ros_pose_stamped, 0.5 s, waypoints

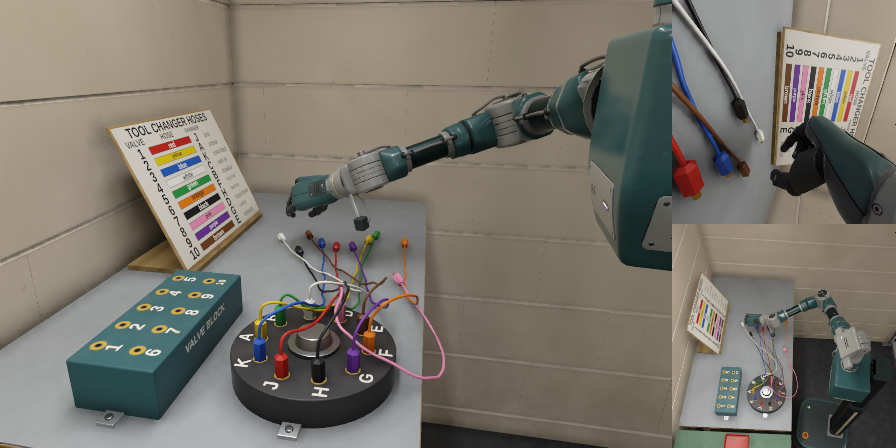R 638 -396 71, 47 -64 -61, 83 55 6, 17, tips 15 24 124, 15 69 125, 6 44 75, -10 40 66, -21 39 59. Base. Camera 223 578 404, 31 -90 -32, -95 -32 1
pose: {position: {x: 0.6383, y: -0.3964, z: 0.0713}, orientation: {x: 0.436, y: 0.783, z: -0.187, w: 0.401}}
gripper: {position: 0.0175}
thumb: {thumb_x: 0.0146, thumb_y: 0.0242, thumb_z: 0.1245}
index: {index_x: 0.0150, index_y: 0.0691, index_z: 0.1251}
middle: {middle_x: 0.0064, middle_y: 0.0441, middle_z: 0.0748}
ring: {ring_x: -0.0099, ring_y: 0.0405, ring_z: 0.0661}
little: {little_x: -0.0210, little_y: 0.0390, little_z: 0.0593}
base: {forward: 0.0000, left: 0.0000, turn_left: 0.000}

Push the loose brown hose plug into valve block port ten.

pose: {position: {x: 0.6272, y: -0.4174, z: 0.0583}, orientation: {x: 0.409, y: 0.788, z: -0.246, w: 0.389}}
thumb: {thumb_x: 0.0147, thumb_y: 0.0247, thumb_z: 0.1237}
index: {index_x: 0.0145, index_y: 0.0690, index_z: 0.1251}
middle: {middle_x: 0.0064, middle_y: 0.0441, middle_z: 0.0747}
ring: {ring_x: -0.0099, ring_y: 0.0405, ring_z: 0.0662}
little: {little_x: -0.0213, little_y: 0.0392, little_z: 0.0589}
